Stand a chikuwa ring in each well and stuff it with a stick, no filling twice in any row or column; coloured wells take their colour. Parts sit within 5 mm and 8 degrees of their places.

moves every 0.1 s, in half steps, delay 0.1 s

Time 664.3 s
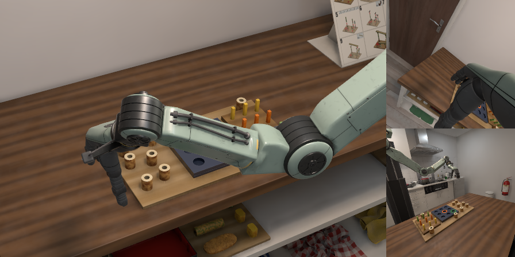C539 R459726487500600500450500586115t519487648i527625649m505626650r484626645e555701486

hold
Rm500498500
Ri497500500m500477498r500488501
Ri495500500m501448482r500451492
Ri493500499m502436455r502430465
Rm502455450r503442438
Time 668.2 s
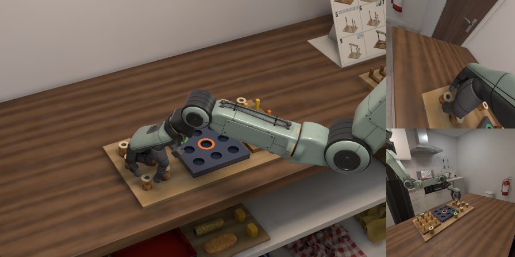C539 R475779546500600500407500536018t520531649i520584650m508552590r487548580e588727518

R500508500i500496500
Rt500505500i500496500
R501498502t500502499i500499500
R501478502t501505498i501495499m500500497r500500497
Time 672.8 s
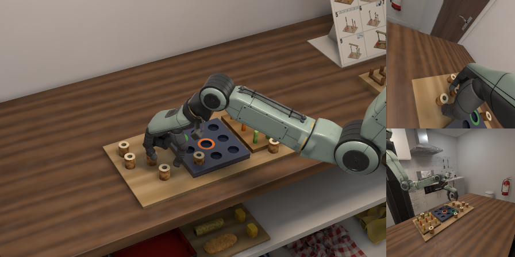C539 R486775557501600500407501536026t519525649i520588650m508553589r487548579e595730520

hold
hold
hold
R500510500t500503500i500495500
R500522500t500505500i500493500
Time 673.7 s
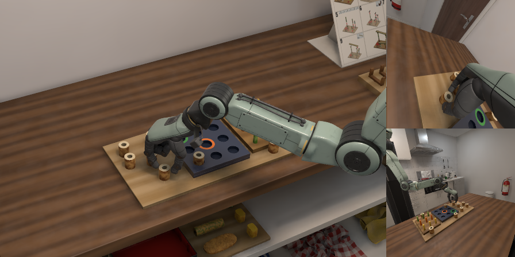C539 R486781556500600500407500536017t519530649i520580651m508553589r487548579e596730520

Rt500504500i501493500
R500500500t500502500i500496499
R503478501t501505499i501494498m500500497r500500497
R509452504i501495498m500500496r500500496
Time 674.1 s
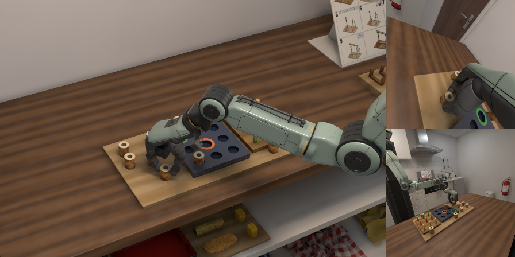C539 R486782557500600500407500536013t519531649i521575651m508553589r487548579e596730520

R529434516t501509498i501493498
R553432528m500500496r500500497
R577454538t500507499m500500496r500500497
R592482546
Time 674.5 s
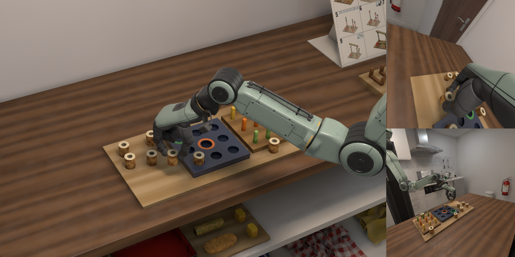C539 R492769560500600500407499536012t520532649i521575650m508553585r487549575e599731520

R595500551m500500497r500501498
R591510547
R573526538
R551540527
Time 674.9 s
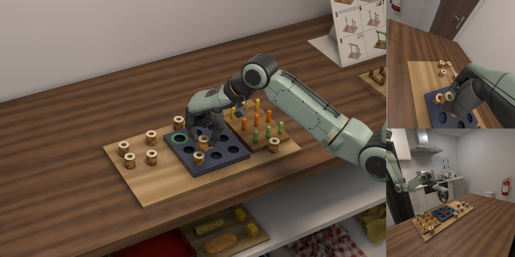C539 R513767570499600500407499536012t519532649i521575650m508553581r487549572e612734518

R528538515
R509530504
R501516502
hold
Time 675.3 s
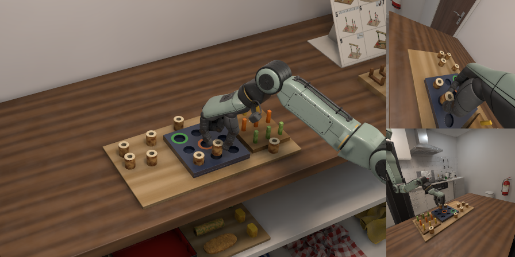C539 R520775574500600500407500536012t519532649i521575650m508553580r487550572e616735516

hold
R498500501
R497504499
R497510499
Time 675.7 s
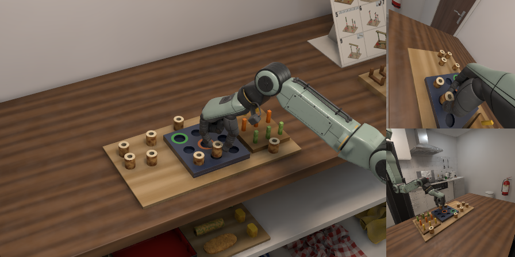C539 R520776574500600500407500536012t519532649i521575650m508553580r487550572e616735516

R500514500
R500512500
R500510500
hold
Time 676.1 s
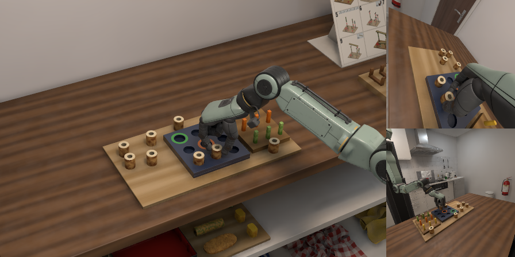C539 R519779574500600500407500536012t519532649i521575650m508553580r487550572e617735516

hold
R500500500
Rt502507499r500501499
Rt501506499i500495499
Rt500502500i500498500r500499500
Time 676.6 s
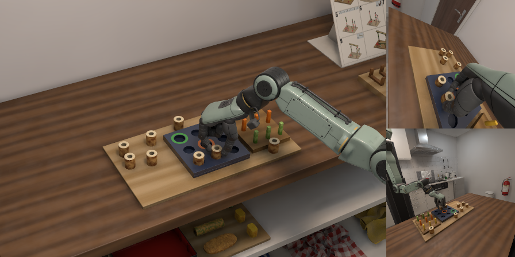C539 R519779574500600500407500536012t520532649i521575650m508553580r487550572e617735516

R500502500t499500500i501500500r500499501
Rt499499500i500500499
R500502500t500499500i500501500
Rt500499500
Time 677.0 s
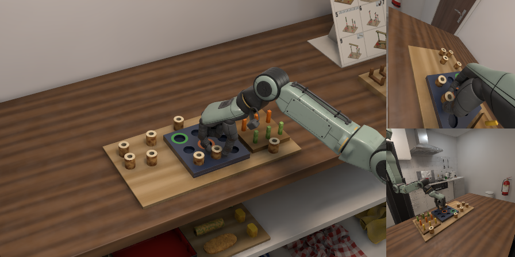C539 R519779574500600500407500536014t519531649i521576650m508553580r487549572e617735516

R500494500t500497500i499503500
R498476501t500494499i499508499m500500502r500500502
R488460499t501492499i499510499m500498504r500499505
R454466495t500495500m500498505r500499505
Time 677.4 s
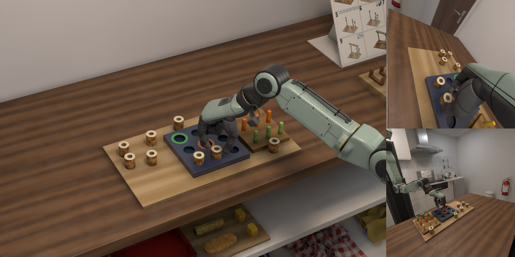C539 R519776574500600500407500536021t519527649i520582650m508553581r487549573e616735516

R417482492t500499500m500498505r500499504
R398494491t500501500m499501505r500500503
R396500492
R398500491m500501502
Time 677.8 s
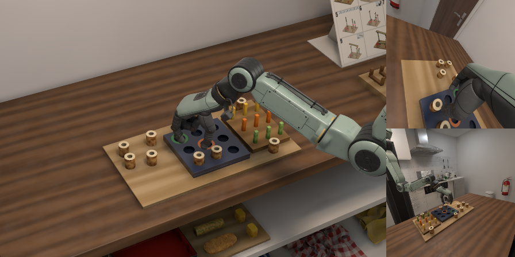C539 R501772572501600500407501536026t519524649i520588650m508551588r487548579e605732522

R404498490m500501501
R418500491
R434506494
R460512497
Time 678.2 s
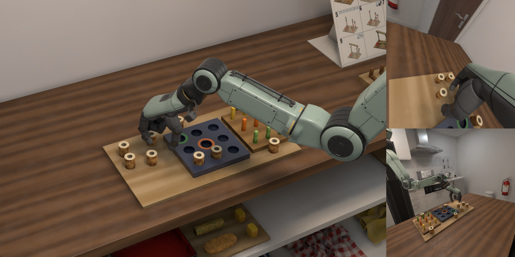C539 R481773571501600500407501536027t519524649i520588650m508552589r487548579e588726527

R483516498
R497512499
hold
hold
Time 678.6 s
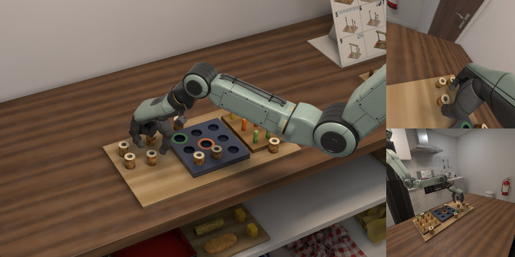C539 R477775570500600500407500536027t519524649i520588650m508552589r487548580e584724528

R501512502t500504500i500498500
R501524502t500505500i500496500
R501528502t500505500
R500524500t500504500i500496500
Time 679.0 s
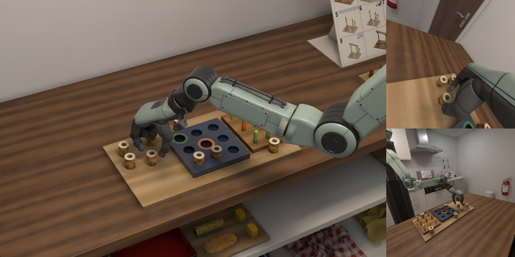C539 R477779570500600500407500536022t519528649i520586650m508552589r487548580e585724528

R500516500t500504500i500496500
R500510500t500504500i500496500
Rt500504500i500496500
Rt500504500i500496500
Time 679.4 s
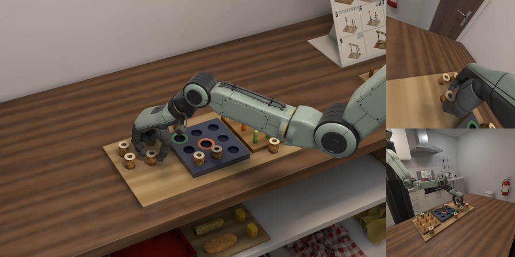C539 R477782570500600500407500536015t520533649i520581650m508552589r487548580e585724528

R505484502t500504500i500496500
R514468504t500501499i500498499
R537462514t500504499i501495499m500500497r500500497
R562468524m500500496r500500496
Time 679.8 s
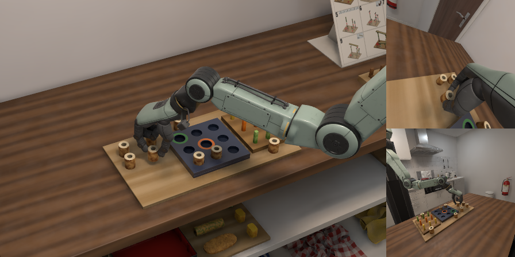C539 R479777571500600500407500536013t520534649i520580650m508553589r487548579e586725528

R575482526t500505499
R575496526m500500496r500500497
R564504523t500505499i500495499m500500496r500500497
R549506519m500500496r500501497
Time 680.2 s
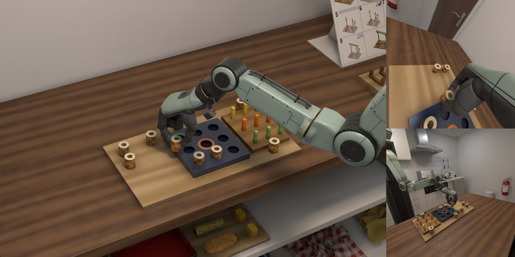C539 R495774577499600500407499536012t520535649i521579650m508553584r487549575e597729526

R532508513
R518508508
R509504504m500500499r500501499
hold
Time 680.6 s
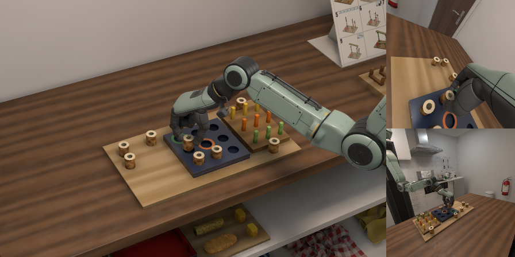C539 R501776580500600500407500536012t520535649i520579650m508553581r487550572e602731525

hold
hold
R500504500
R502506499
R502510499
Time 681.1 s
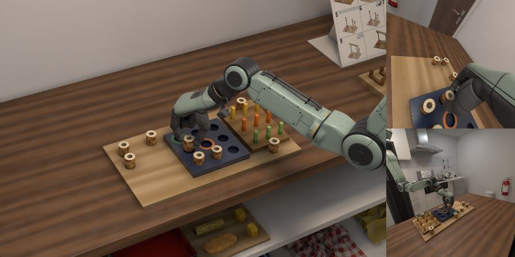C539 R501776580500600500407500536012t520535649i520579650m508553580r487550572e602731525

R502512499
R500514500
R500512500
R500506500
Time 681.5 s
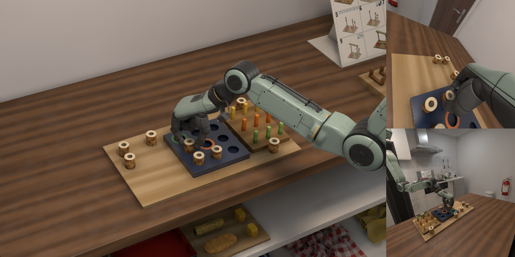C539 R502779579500600500407500536012t520535649i520579650m508553580r487550572e602731525

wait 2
R500500500t500504499i500497499
R500502500t500501500i500499500
Rt500499500i500501500
R500502500
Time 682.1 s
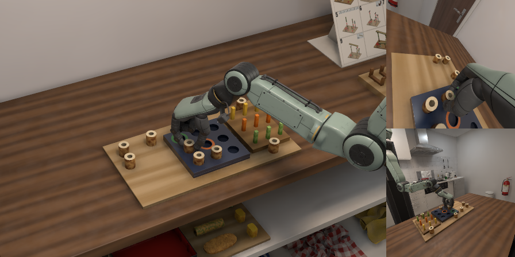C539 R502780579500600500407500536012t520535649i520579650m508553580r487550572e602731525

Rt500499500i500501500
R500494500t500499500
R497476499t500497500i499503500
R489462497t500493500i499506500m500500503r500499502
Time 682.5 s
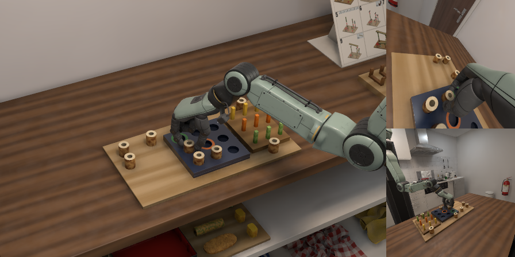C539 R502780579500600500407500536014t519533649i520580650m508553580r487550572e602731525

R458466486t500492500i499506500r500499505
R423480475r500499506
R405490471i500502500m500500503r500499505
R404498469
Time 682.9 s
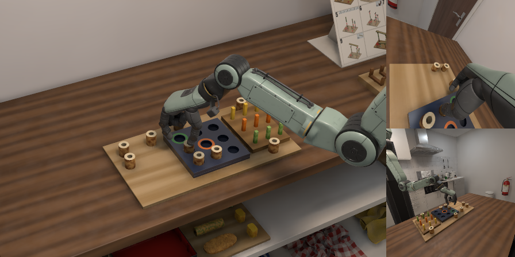C539 R493773576500600500407500536025t519525649i519587650m508553583r487549576e595729527

R407500470m500500503r500500502
R412498470m500500503r500500501
R425500474
R442506481m500500503
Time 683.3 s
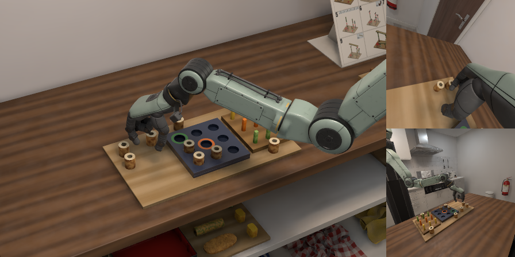C539 R472773570501600500407501536026t519525649i520588650m508552586r487549579e580721529

R465514489
R484516495
R495510498
hold
